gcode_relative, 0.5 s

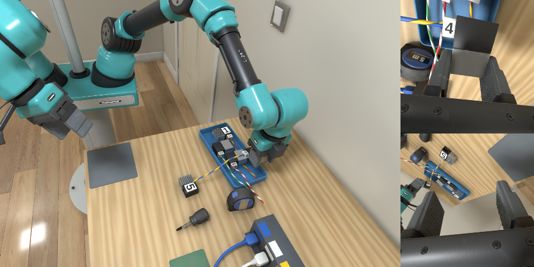R 623 96 254, 12 49 -86, -53 -71 -47, 70. L 674 558 101, -3 -6 -100, -16 99 -5, 39. Camera 1074 248 652, -68 21 -70, 25 97 5

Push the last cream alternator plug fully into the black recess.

T2 G91 G1 X-0.4 Y2.0 Z-4.0 A1.6 B1.1 C0.8 S29.1
